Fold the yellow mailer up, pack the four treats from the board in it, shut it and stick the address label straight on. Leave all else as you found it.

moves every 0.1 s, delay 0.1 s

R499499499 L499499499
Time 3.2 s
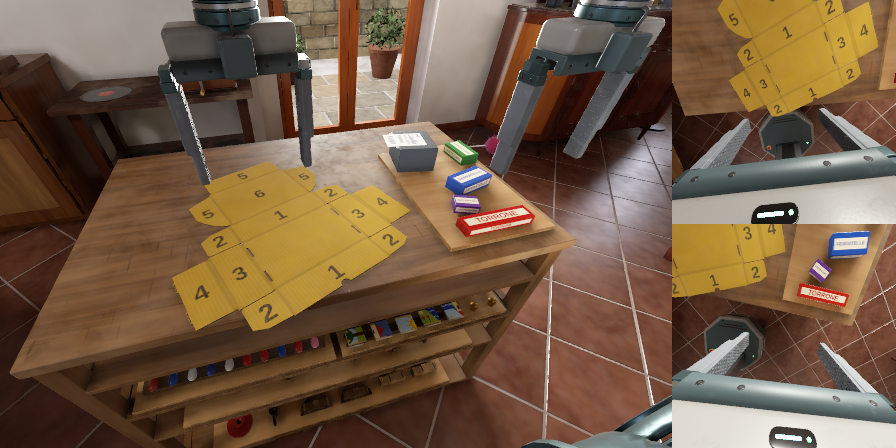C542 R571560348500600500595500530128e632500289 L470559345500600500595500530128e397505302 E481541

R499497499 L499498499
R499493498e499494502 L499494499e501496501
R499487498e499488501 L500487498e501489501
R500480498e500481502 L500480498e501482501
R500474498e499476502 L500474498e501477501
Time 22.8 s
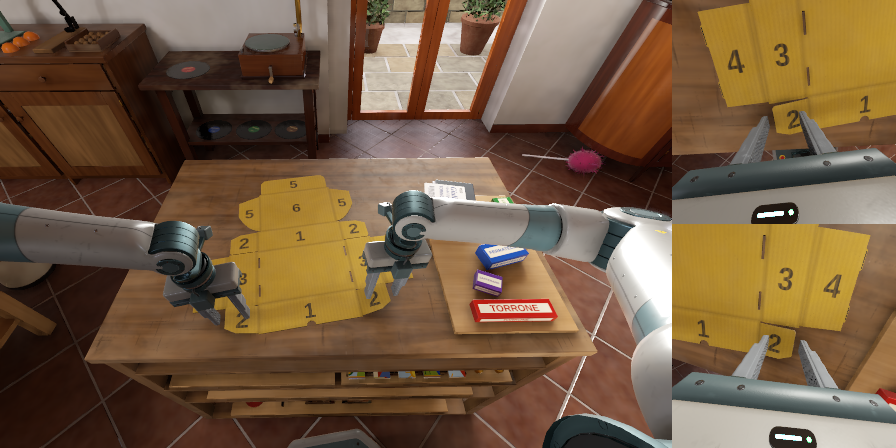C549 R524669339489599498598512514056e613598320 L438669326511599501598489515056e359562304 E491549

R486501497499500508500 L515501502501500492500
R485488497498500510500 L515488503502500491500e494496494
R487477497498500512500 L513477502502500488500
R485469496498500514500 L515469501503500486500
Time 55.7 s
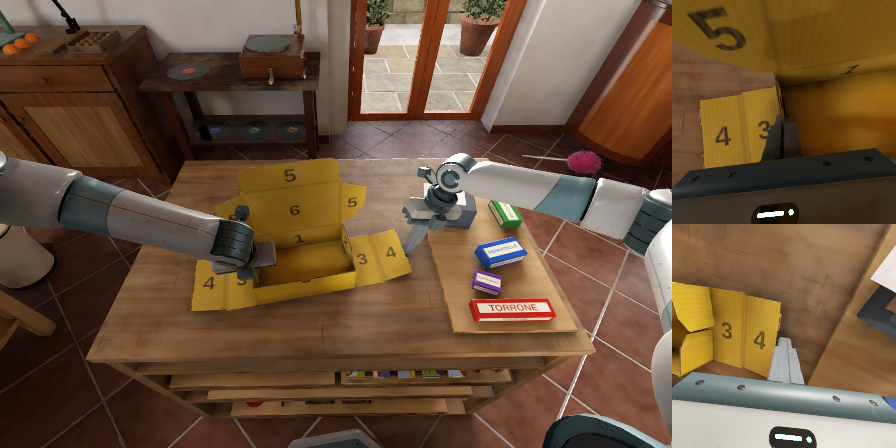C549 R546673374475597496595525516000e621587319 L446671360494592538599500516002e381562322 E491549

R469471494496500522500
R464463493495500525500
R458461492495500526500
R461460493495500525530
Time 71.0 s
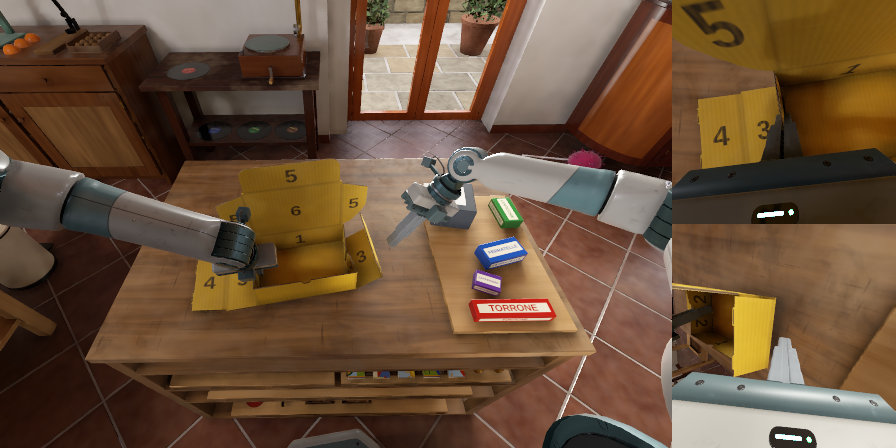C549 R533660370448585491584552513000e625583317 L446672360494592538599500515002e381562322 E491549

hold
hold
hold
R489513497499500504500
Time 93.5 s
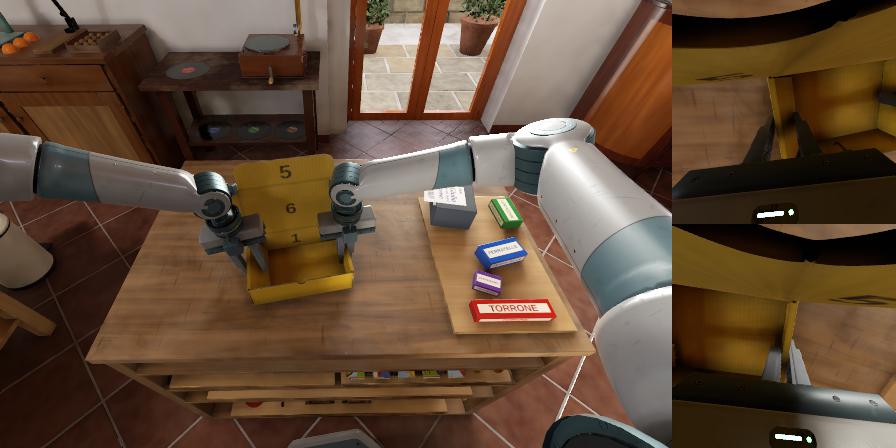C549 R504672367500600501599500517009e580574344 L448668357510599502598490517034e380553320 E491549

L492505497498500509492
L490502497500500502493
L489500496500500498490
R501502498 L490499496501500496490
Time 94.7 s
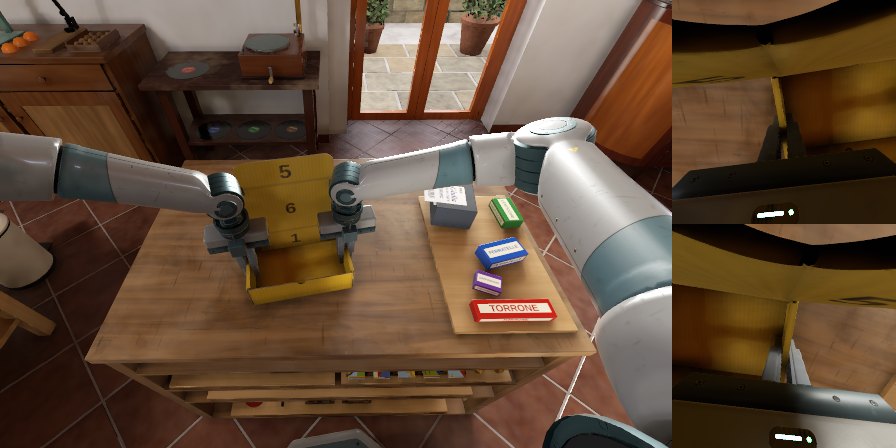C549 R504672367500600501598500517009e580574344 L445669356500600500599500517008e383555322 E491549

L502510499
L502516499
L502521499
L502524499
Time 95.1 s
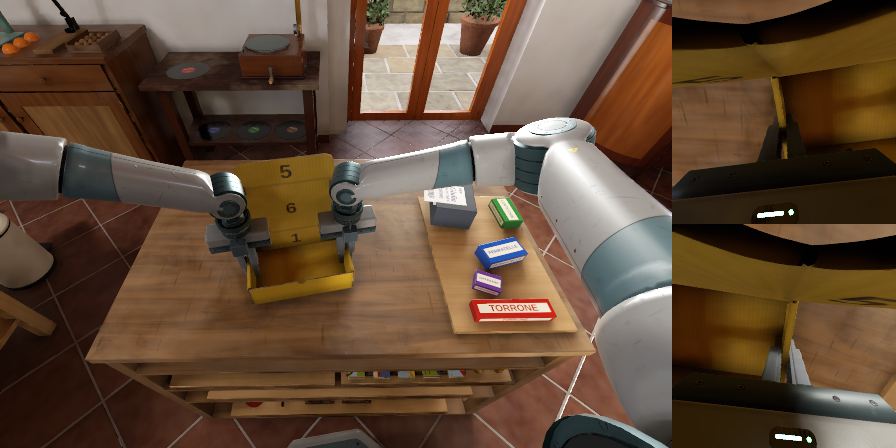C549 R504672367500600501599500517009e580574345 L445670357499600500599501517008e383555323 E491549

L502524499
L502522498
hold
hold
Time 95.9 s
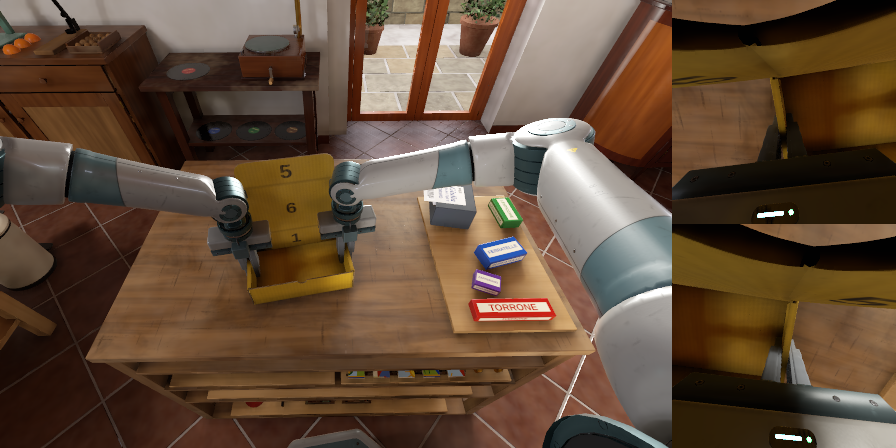C549 R504672368500600501599500517011e580574345 L445672358499600501599501517009e384558323 E491549

R501492500 L501500499e500498500
R501484500 L501500499499500499531
R501467499 L501499499
R502450498500500500518 L501496498
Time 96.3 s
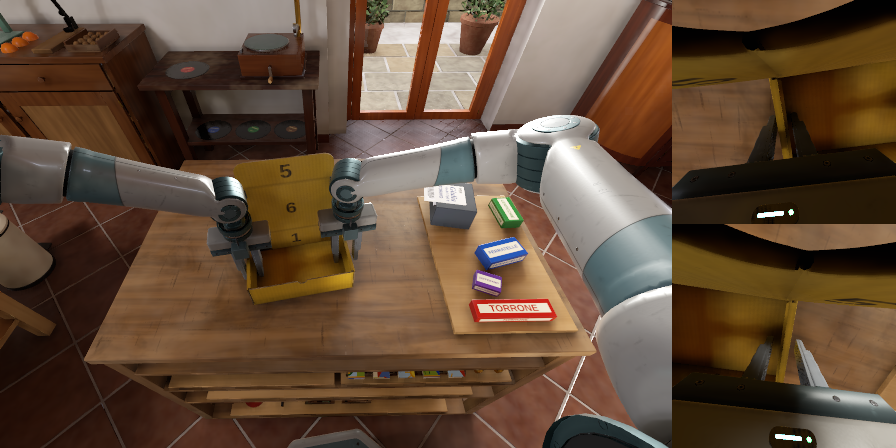C550 R504670366500600500599500517040e581573344 L445672357499600500599500517039e384557322 E491549

R509442497500499500500 L501490498
R519444497500496500500e523465497 L501484498
R534458496500489500500 L500467499
R546472497500483500500 L500451499500501500490
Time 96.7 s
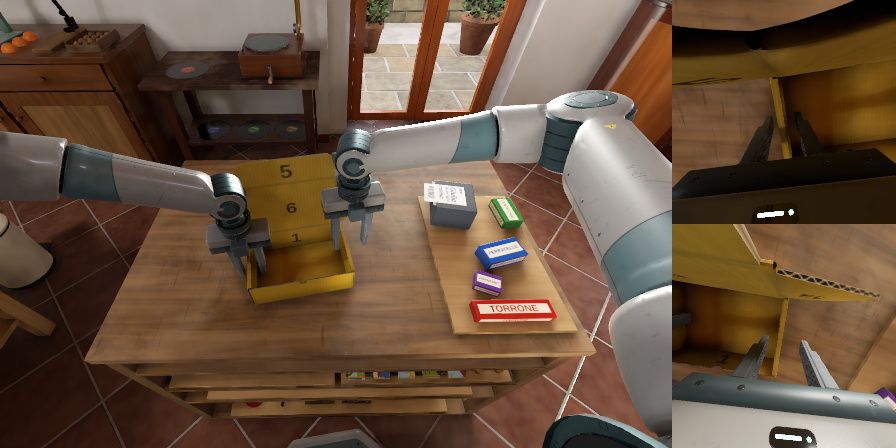C550 R508652366500600501598500519058e586563344 L445669356500600500599500517040e383555322 E491549

R556484496499479500500 L497441499500503500500e490464492
R561490495499477500500 L493443497500506500500e487464489
R563493494499476500500 L489456496500512500500
R564494492500477499500 L487470496500518500500
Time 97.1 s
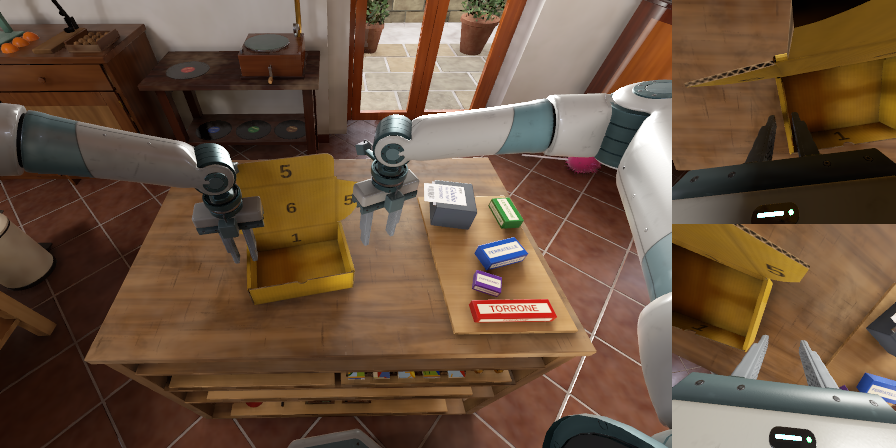C550 R525647365499600500591501542058e601557338 L443652356500600501599500513030e379545319 E491549

R564495490500477499500 L485481496499522500500
R565496486500478499500e551495465 L483486496499523500500
R565498482500479499500e550494462 L482489495500524500500
R565499479500481500500 L482490495500524500500
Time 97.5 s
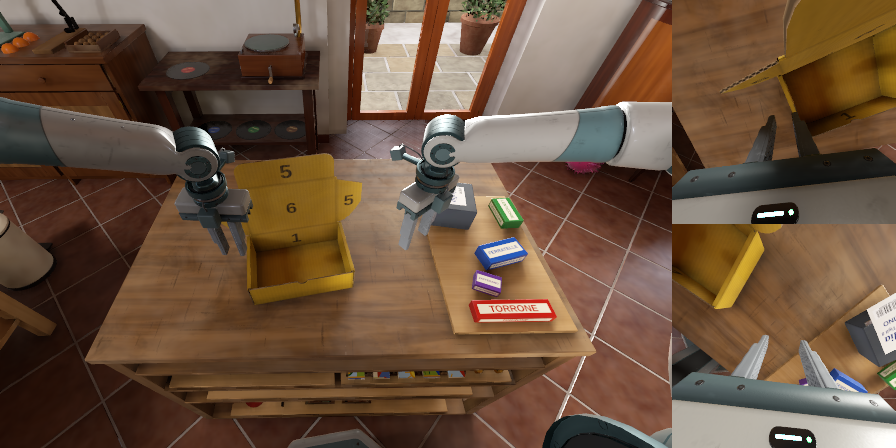C550 R546645361499600500577501564058e619556327 L439645356500600500599500489030e374540315 E491549

R565499476500481500500 L481490495500524500500
R564499476500481500500 L480489495500524500500
R564499475500481499500 L480489495500524500500e487494488
R564500475500481499500 L480489495500524500500
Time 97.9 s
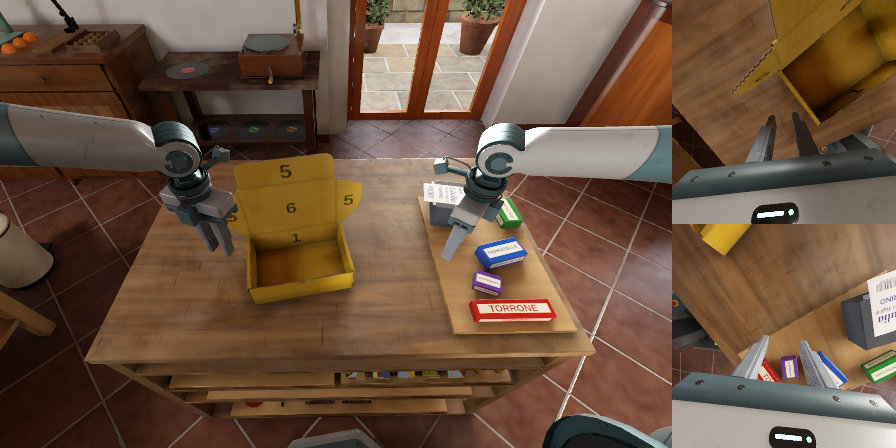C549 R567645353499600500561501579058e635555311 L432642355500600500593500462030e369539311 E491549

R561506476500482499500 L481490495500524500500
R554515479500484499500 L481490495500525500500
R538530485500489499500 L481489495500525500500
R521541491e504509493 L480489495500524500500
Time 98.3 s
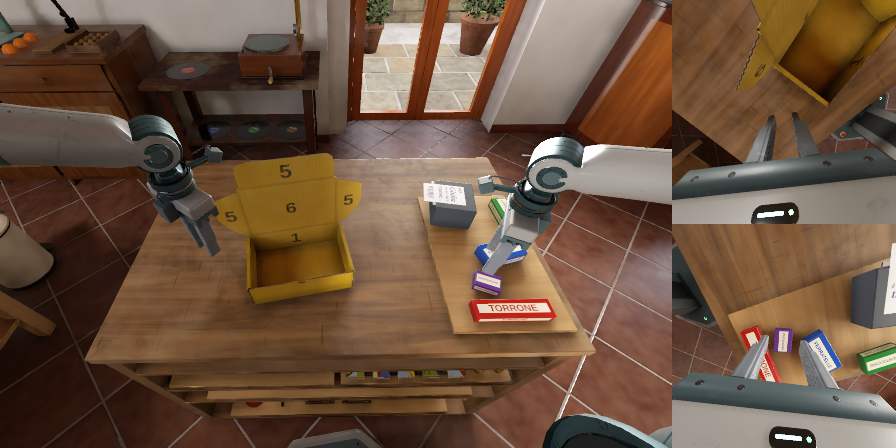C549 R587648346499600500545500590058e647556293 L426638354501600500578500438030e364537307 E491549

R508534496 L479490495500524501500
R501520498500499500500 L479490496500524500500
L480490496500524500500e490495488
L480489495500524500500
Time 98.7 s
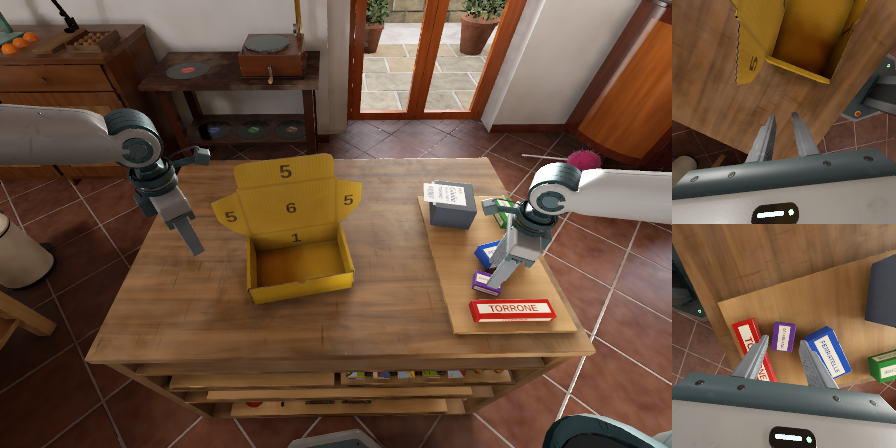C550 R590658344500600500541500591058e648558290 L420635352500600500558500419030e359536302 E491549

L481489494500525500500
R500499499 L480489494500524500500
L481489495500524500500
L481490496500523500500
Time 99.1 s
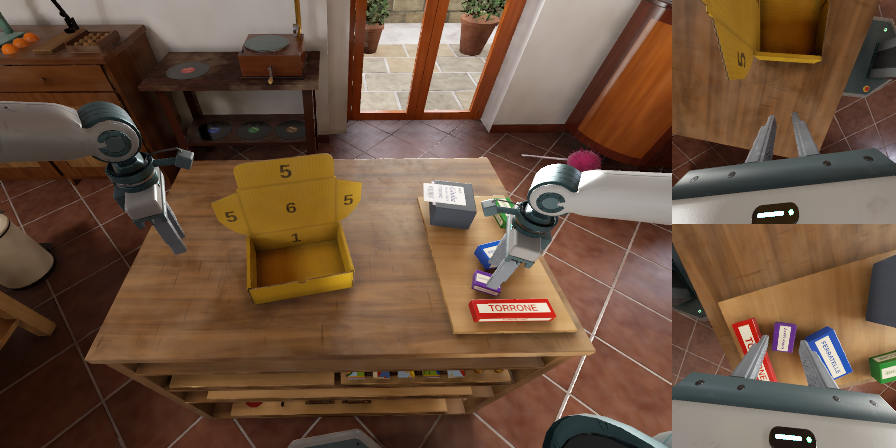C549 R590658344499600500541500591058e648558291 L413632351500600500534500406030e355534298 E491549

L487492497500517500500
hold
L497498498
hold
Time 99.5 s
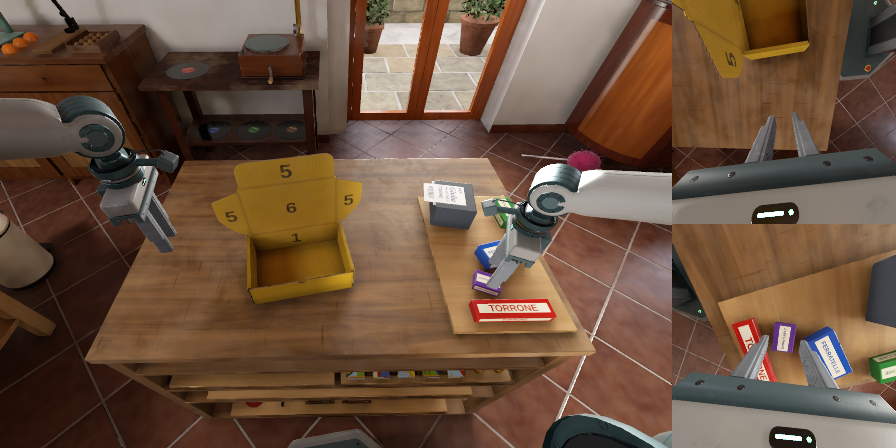C549 R590658344499600500541500591058e649558291 L410629351501600500516499401030e352534294 E491549

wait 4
R499498499 L499499499
L498499498
hold
hold
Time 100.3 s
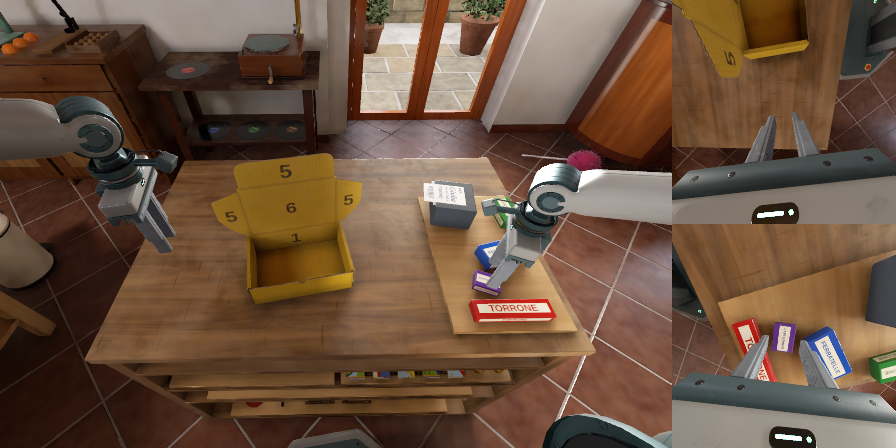C549 R590658344499600500541500591058e648558291 L409629351500600500516499401030e352535294 E491549

hold
hold
R500513499500500499500
R499525499500500499497
R499531499
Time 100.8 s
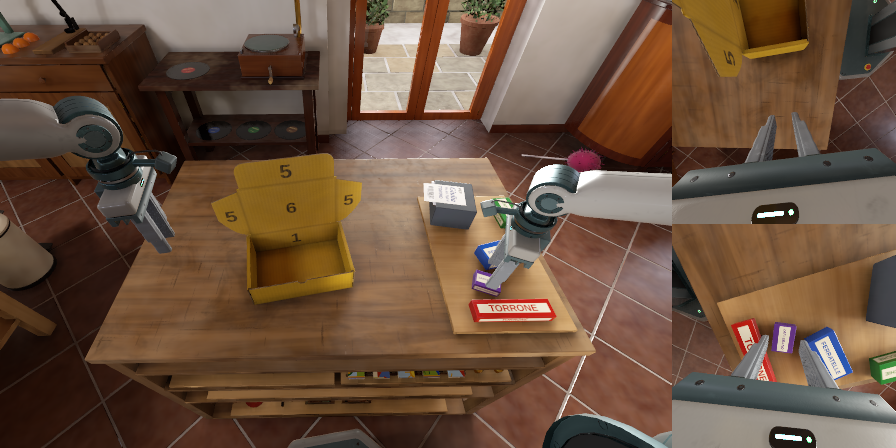C549 R590660344500600500541500591058e648559291 L409629351500600500516500401030e351535294 E491549

R499527500
R500519499501500500497
R500511499 L500499499
R500504499500500500497
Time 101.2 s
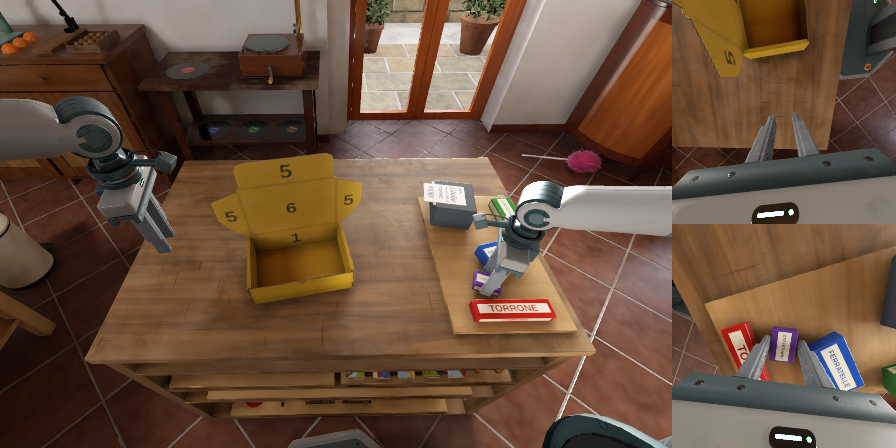C549 R590668344500600499541500591052e646562294 L409629350500600500516499401030e351535293 E491549

R500501499500500500500
R499500499500500500497
hold
R500499499500500500497
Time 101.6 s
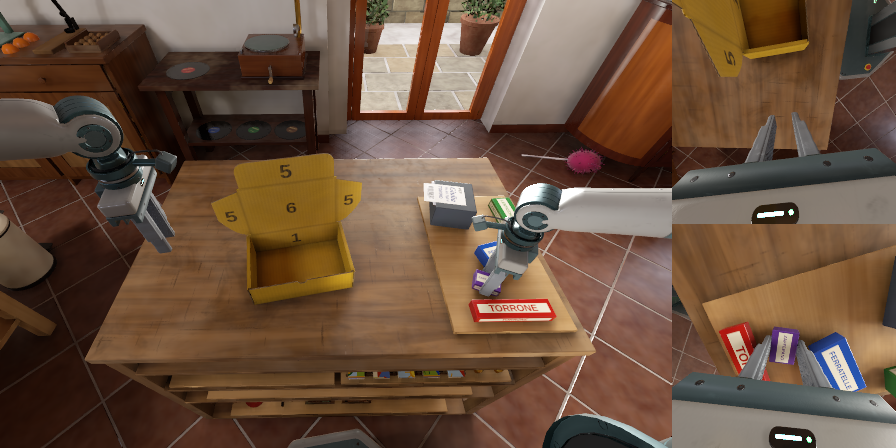C549 R590670344500600500541500591046e646562294 L409629351500600500516499401030e351535294 E491549

hold
R500499499500500500497
hold
R499487499
R499467499
R497448500
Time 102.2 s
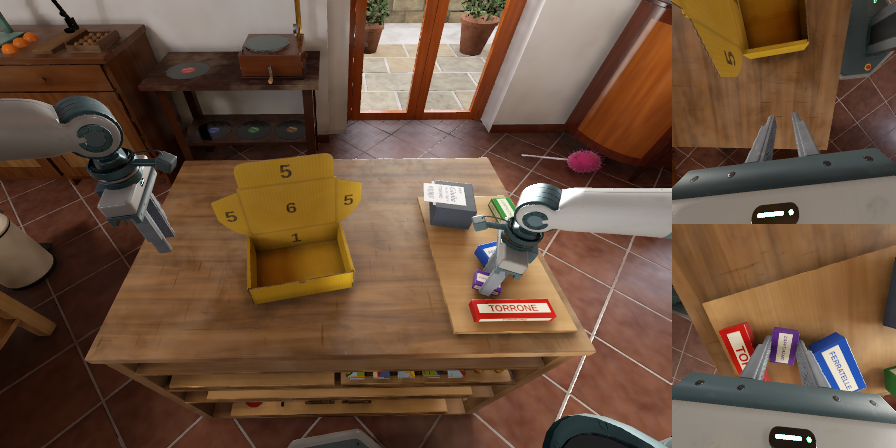C549 R590669344500600500541500591044e646562294 L409629351500600500516499401030e351535294 E491549

R493437501e505479494
R484442504500504500500
R473456509500510500500
R461473513500516500500
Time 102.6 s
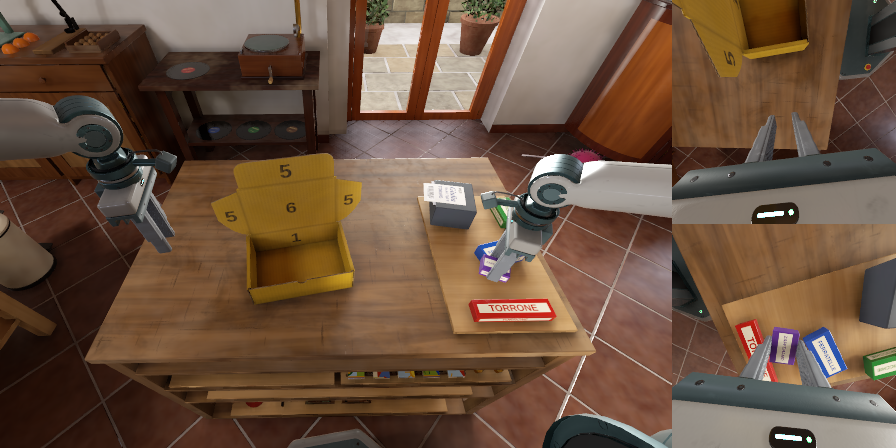C549 R589654345500600500541500591044e648556291 L409629351500600500516499401030e351535294 E491549

R450486517500520500500
R443493519500522500500
R440497520500523500500
R439498521500523500500e454499553
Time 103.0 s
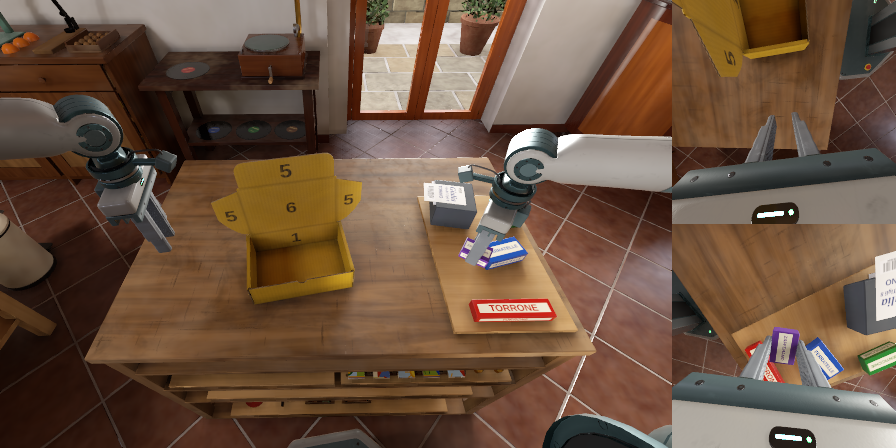C549 R576645350500600500557500582044e641554303 L409629351500600500516499401030e351534294 E491549

R439499520500523500500
R439499519500523500500
R439500515500523500500
R437501510500520501500
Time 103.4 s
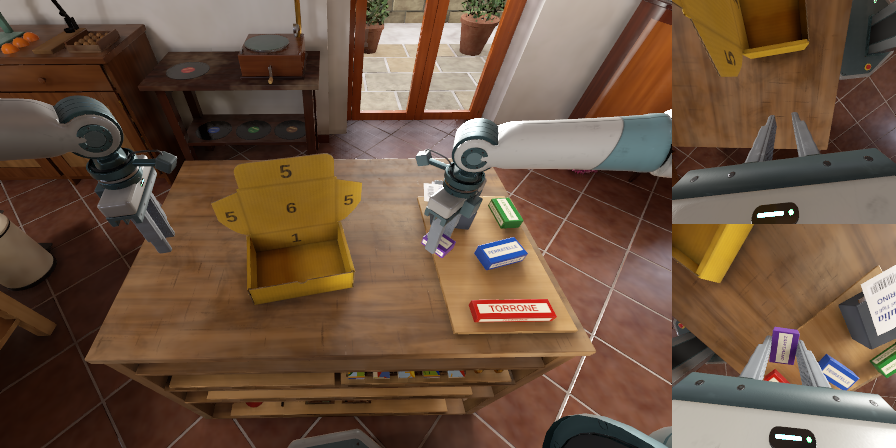C549 R554645358501600500578500562044e627555320 L409629351500600500516499401030e352535293 E491549

R435501503501517501500e448503536
R434502497501513501500
R434502491501511500500
R434503488500510500500
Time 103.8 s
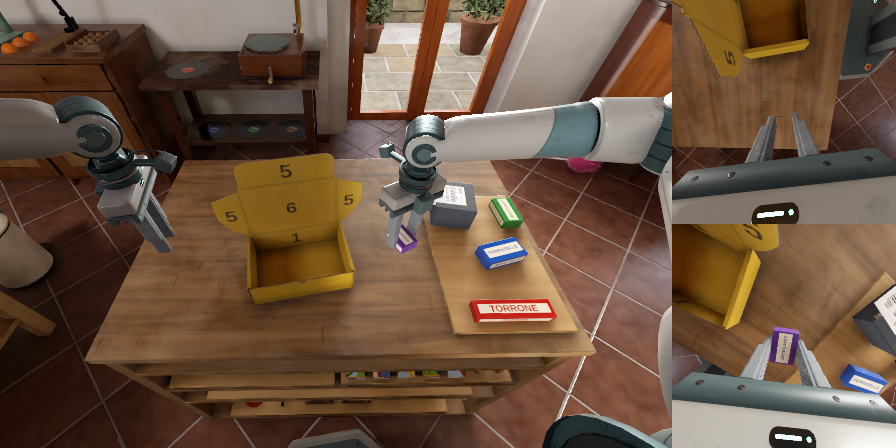C550 R534645361501600500590500544044e610556333 L409629350500600500516499401030e352534293 E491549

R434503487500510500500
R434503487500510501500e442507522
R434503487500510501500e438505520
R434503486501509501500e437505517
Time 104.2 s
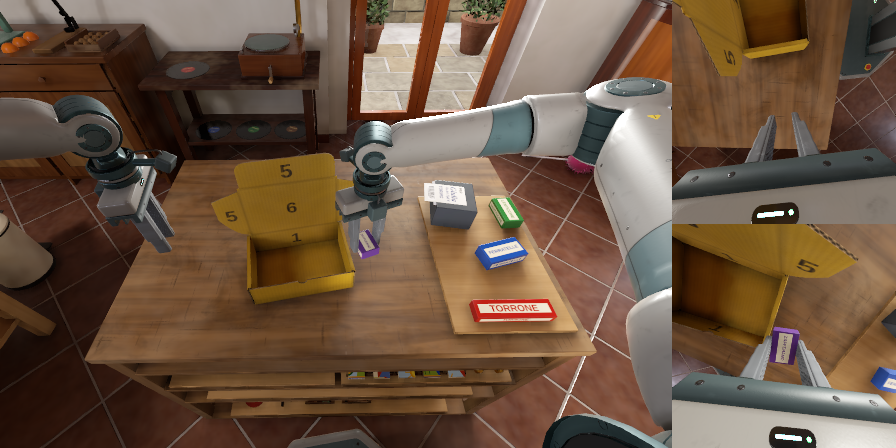C550 R512647358501600499594499534044e592558342 L409629350500600500516499401030e352534293 E491549

R435504486501509500500
R435503486500510501500
R435503486500510501500
R446502489500508501500
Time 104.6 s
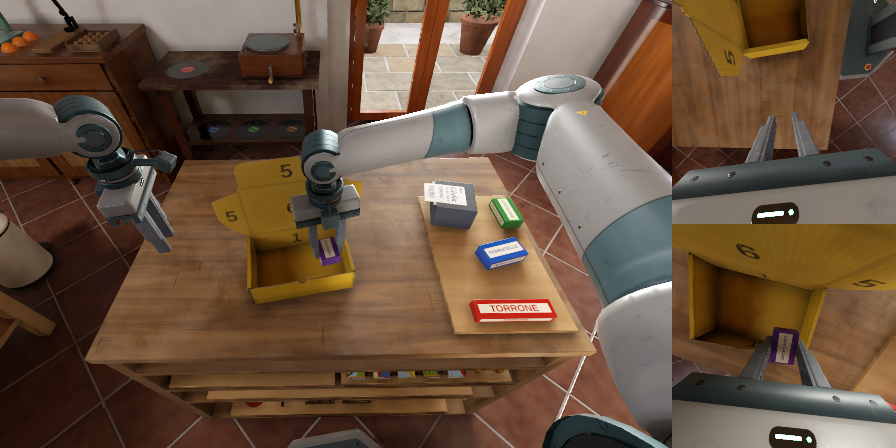C550 R490648355501600500597499523044e572560348 L409629350500600500516499401030e352534293 E491549

R466501493
R485500496
hold
hold
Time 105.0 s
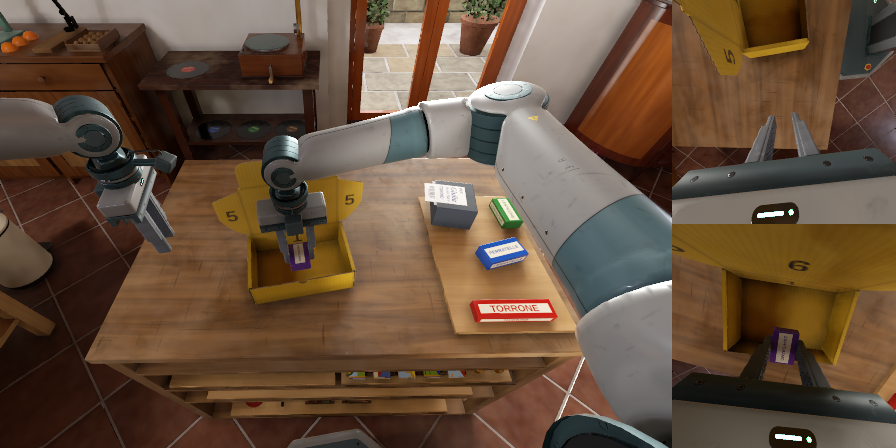C550 R476649353501600500599499516044e559562349 L409629350501600500516499401030e352534293 E491549

hold
hold
hold
R502499500
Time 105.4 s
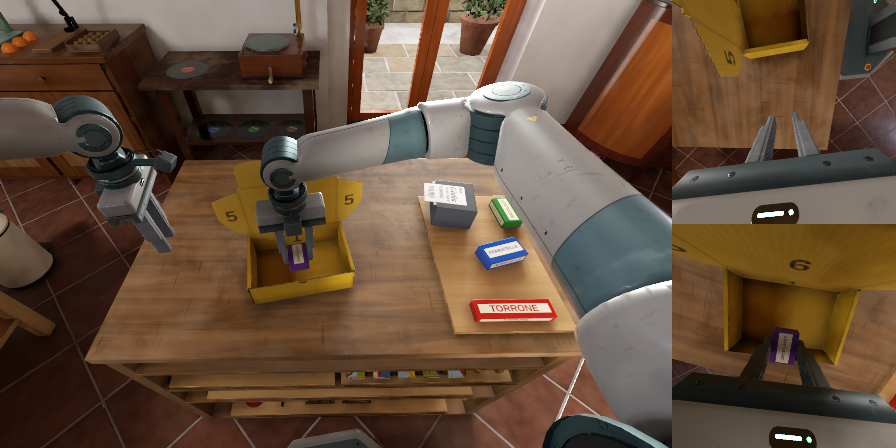C550 R476649353500600500599500516044e559562349 L409629350500600500516499401030e352534293 E491549

hold
hold
hold
hold
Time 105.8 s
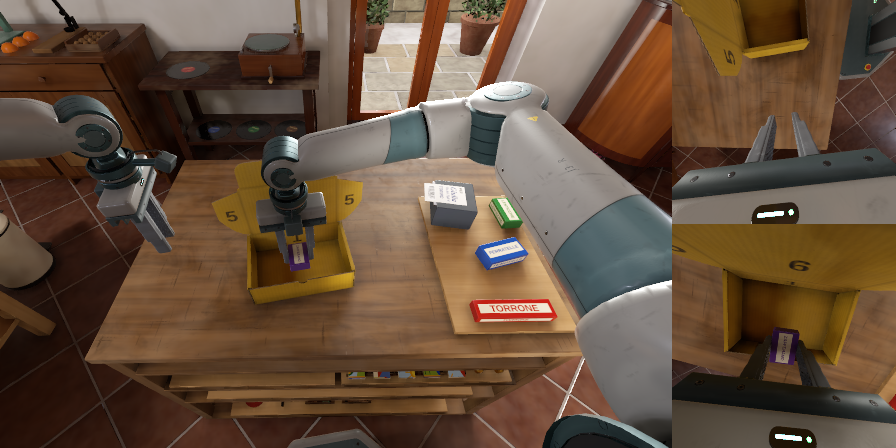C550 R476649353500600500599500516044e559562349 L409629350501600500516499401030e352534293 E491549

R502520500
R502540500e496525497
R502557500e492533496
R502559501
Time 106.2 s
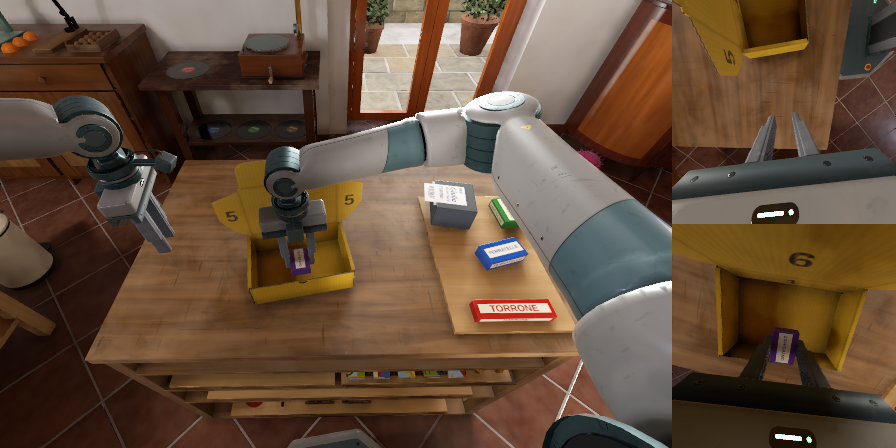C549 R476657353500600499599500516044e559566349 L409630350501600500516500401030e352535293 E491549

R502547501501499500500
R502531500
R501515499
hold
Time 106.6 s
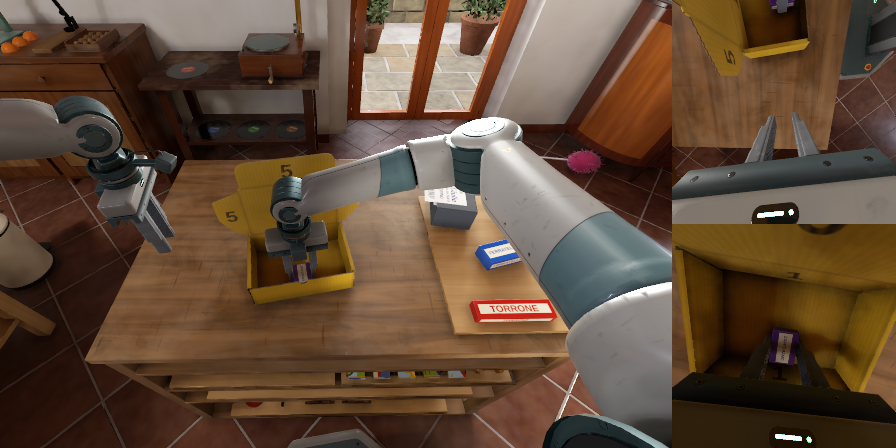C550 R477671353501600500599499517044e557575347 L409630350501600500516499401030e352534293 E491549

hold
hold
R501500499500500500513
R501499499
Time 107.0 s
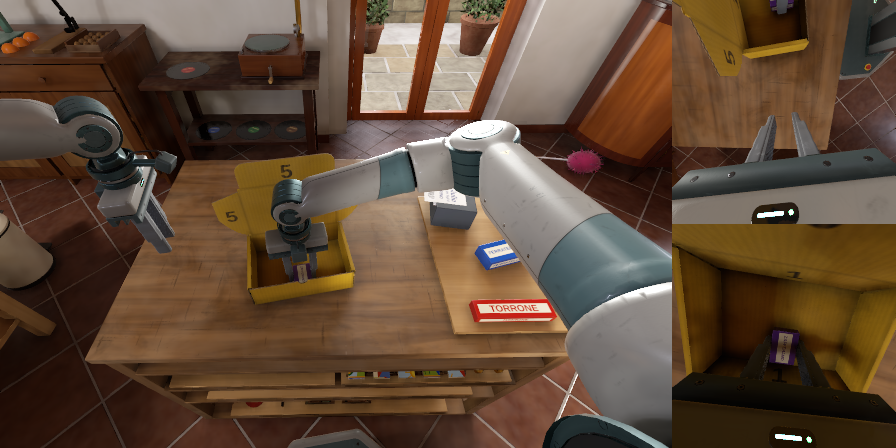C549 R477672354501600500598499517044e556576347 L409629350501600500516500401030e352534293 E491549

hold
R501495498
R501489498
R501481499
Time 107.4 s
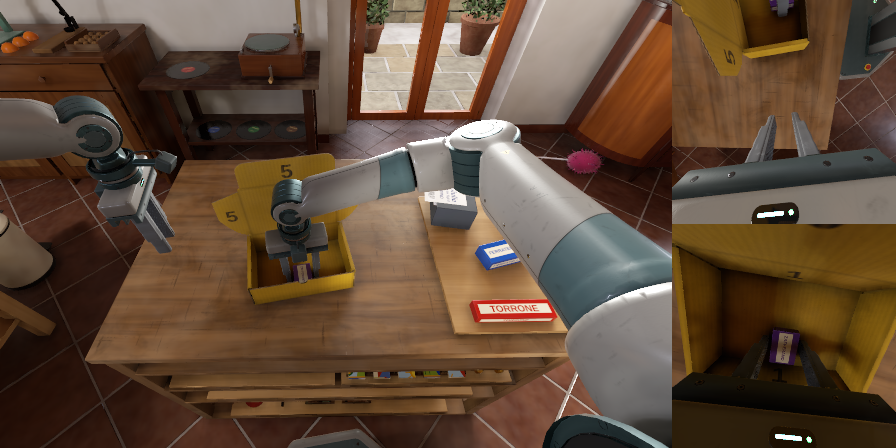C550 R477672353501600500598499517057e556576347 L409630350501600500516499401030e352534293 E491549

R501463500
R503447500500501500514
R511439501500503501500e515461505
R522443503500506500500e525463503
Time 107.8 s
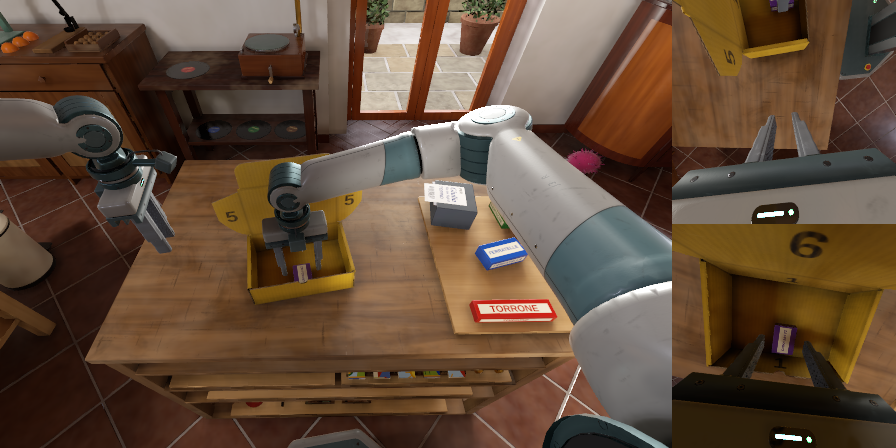C550 R477660353500600500599500517071e558571348 L409630350501600500516499401030e352534293 E491549

R539458506500512500500e538471500
R553474509500517500500 Le502497502
R564487511500521500500
R569493512499523500500
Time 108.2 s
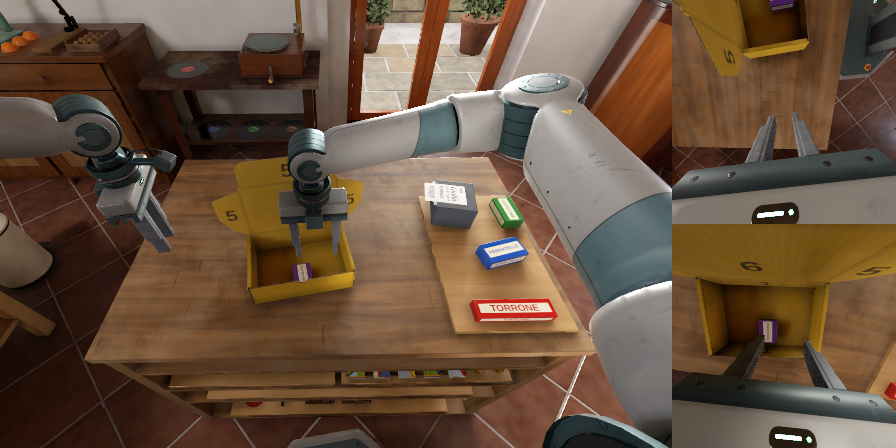C550 R489646356500600501600500503071e570559348 L409629350501600500516499401030e352534293 E491549

R571497512499523500500
R571498512499523500500
R571498512500523500500
R571498512500523499500e557497476
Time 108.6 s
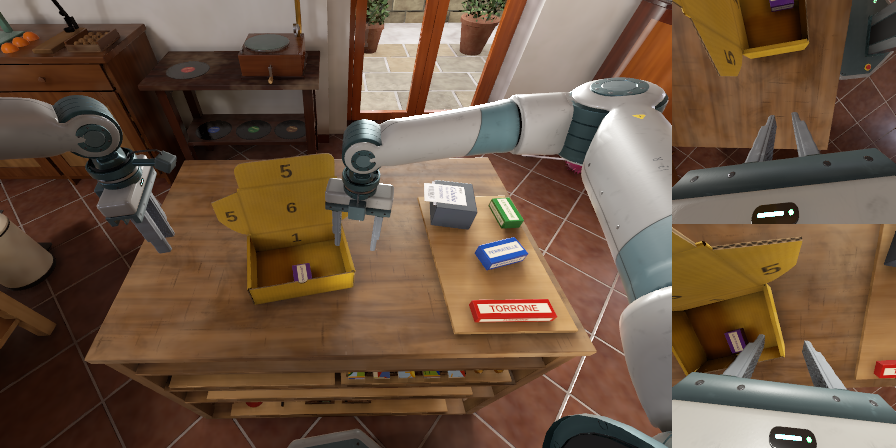C550 R512645359500600500597500477071e591559342 L409629350501600500516499401030e352533293 E491549

R571498512500523499500e556496473
R571498511500523499500e553497471
R571498510500523500500e552498468
R572499508500523500500e550497466
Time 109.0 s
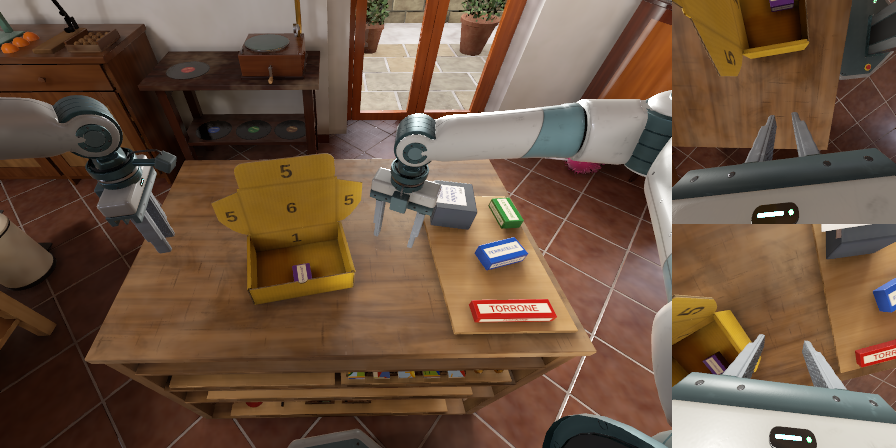C550 R535645363500600500588500452071e610558333 L409629350501600500516500401030e352534293 E491549

R572499506500523500500
R572499504500524499500
R571498503500524499500
R571498502500524499500
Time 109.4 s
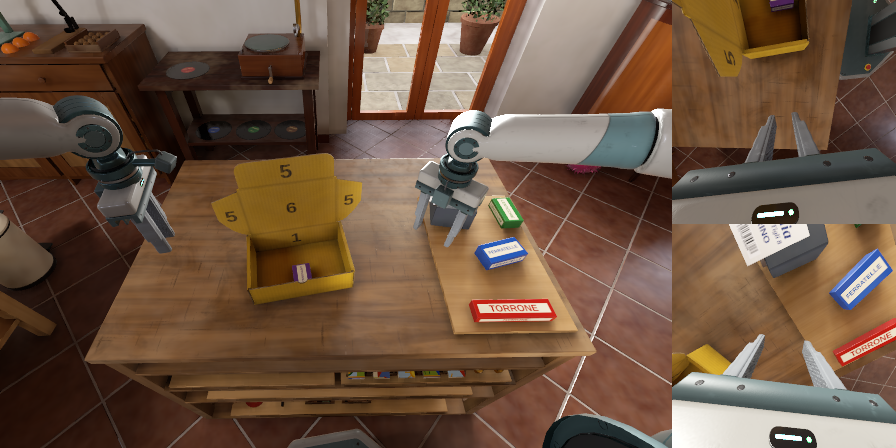C549 R559645365500600500572500431071e626557321 L409629350500600500516499401030e352534293 E491549

R571499501500524499500
R572499501500524500500e532499462
R572499501500524500500e529497463
R571500501500524500500e525496466
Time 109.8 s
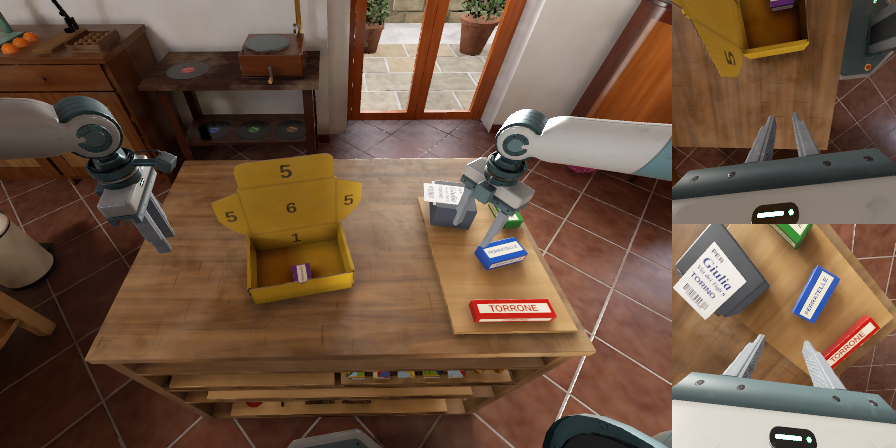C549 R582645365500600500550500414071e638557307 L409630350500600500516499401030e352534294 E491549

R566506501500523499500
R557514501500521499500
R539529501500514499500
R522540500
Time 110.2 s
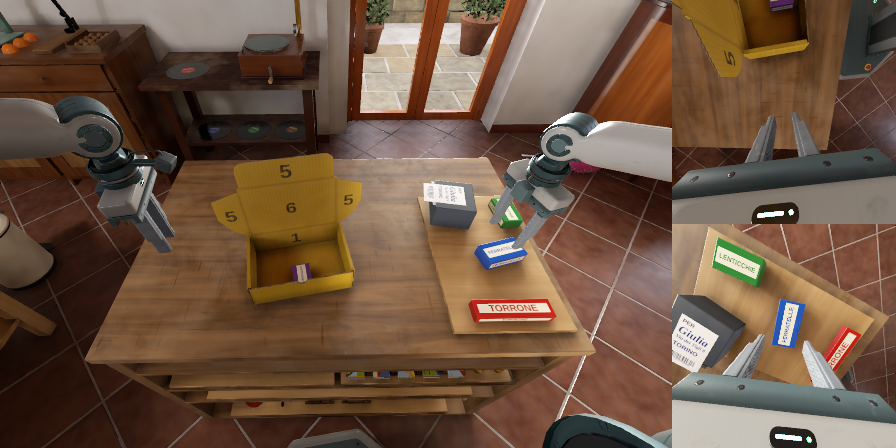C549 R603648365500600499527499404071e646557296 L409629351500600500516500401030e352534294 E491549

R509535499
hold
hold
R499500499501500500500
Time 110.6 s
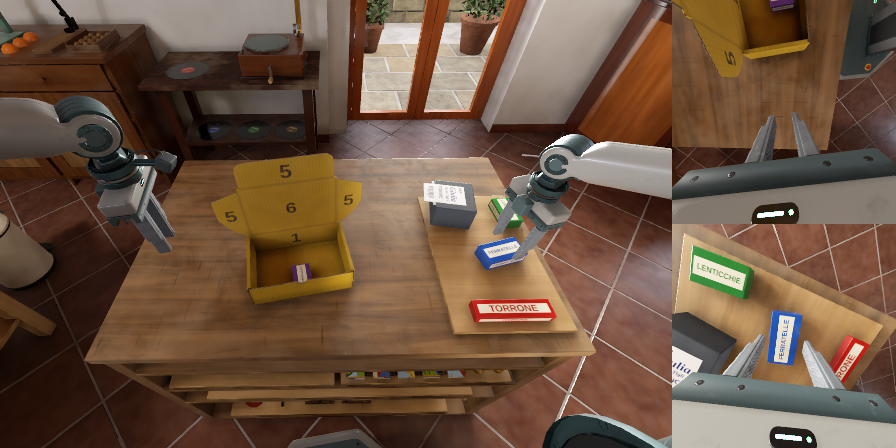C550 R607658365500600499523499403071e646560295 L409629351500600499516499401030e352534293 E491549

hold
hold
R499513499
R499526499501499500497
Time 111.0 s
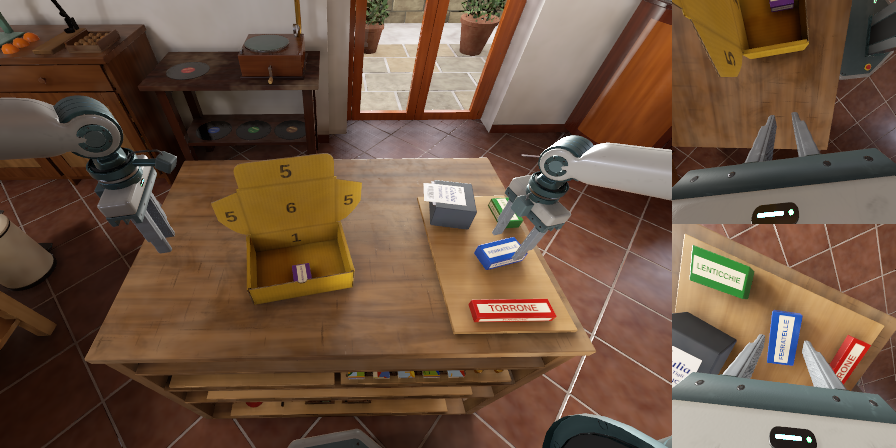C549 R607658365500600500523500403071e646561296 L409629351500600500516500401030e352534294 E491549

R499531499
R499527500501499500497
R499517500
R500510499501500500497
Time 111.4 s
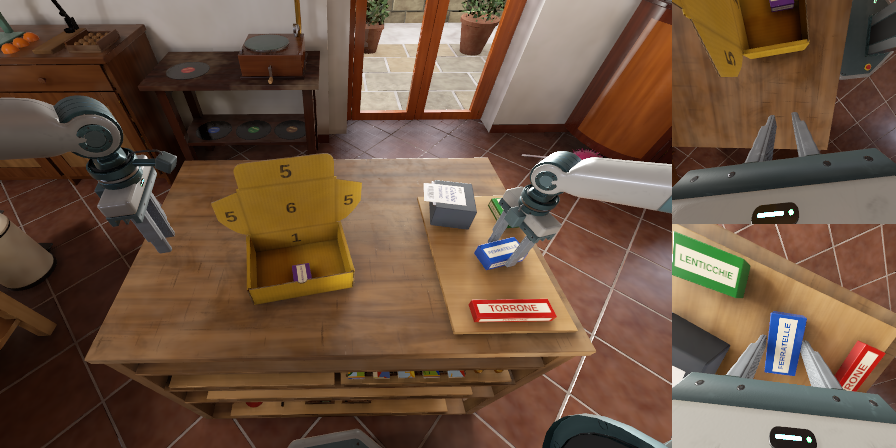C549 R606668365500600500524500403065e644564297 L409629351500600500516499401030e352534294 E491549

hold
R500501498500500500497
hold
R499500499500500500497
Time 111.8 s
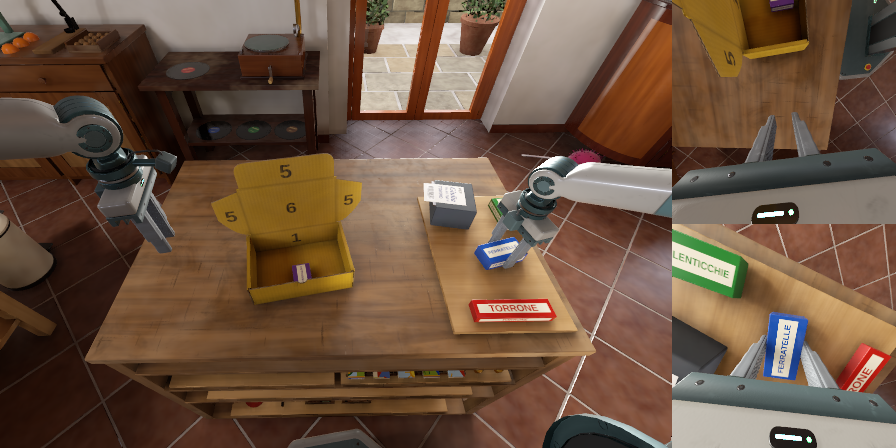C549 R607670365500600501524501403059e644565298 L409629351500600500516500401030e352534294 E491549

hold
R499499499500500500497
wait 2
R499477499e503490497
R498454499e506483493
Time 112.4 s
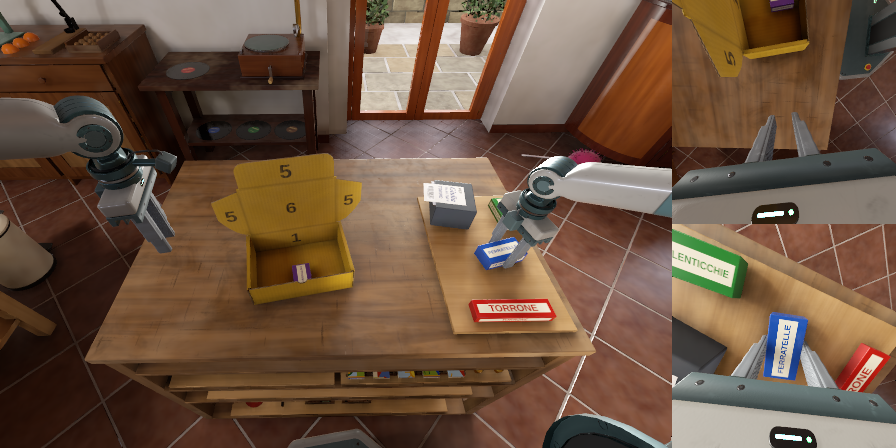C549 R606670365500600500524500403057e644565298 L409629351500600500516499401030e352534294 E491549

R494436499e507477492
R487434498500498500500
R477448498500492500500
R467465498500485500500
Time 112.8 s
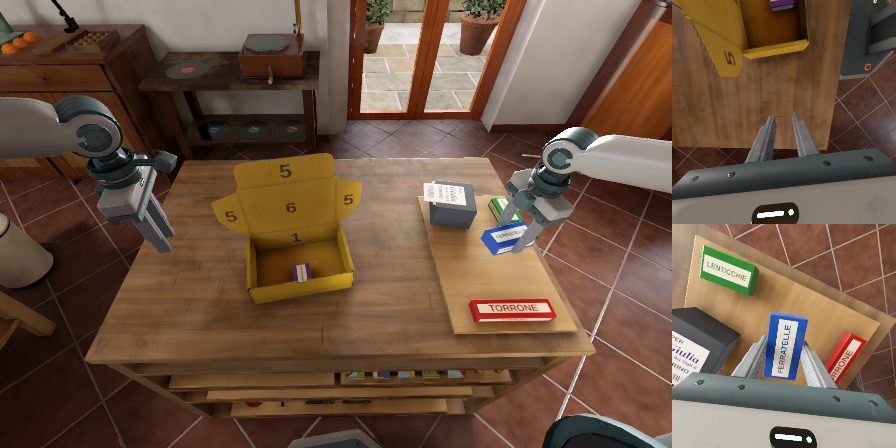C549 R604651365500600501525501403057e646559295 L409629351500600500516500401030e352533294 E491549

R457482498500479500500
R450492498500476500500
R445496497500475500500
R443498496500476500500e476498533
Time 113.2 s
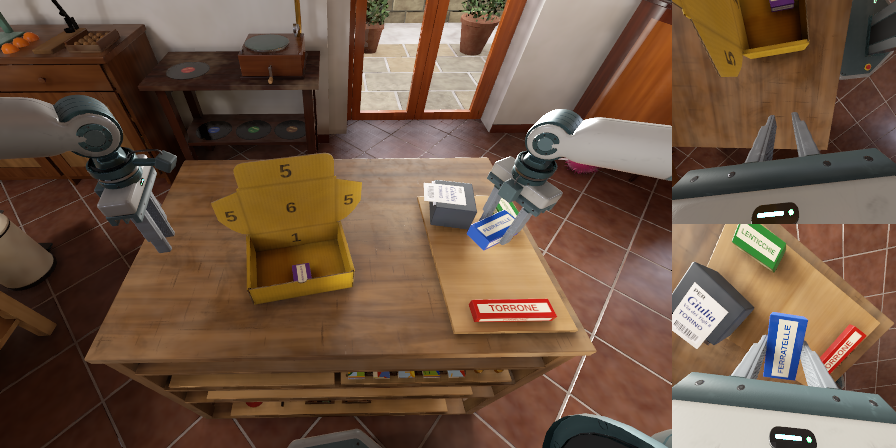C549 R590645365500600501547501412057e644557299 L409629351500600499516499401030e352533294 E491549

R443498496500476500500
R444499496500476500500
R443499496500475500500
R443499496499476500500
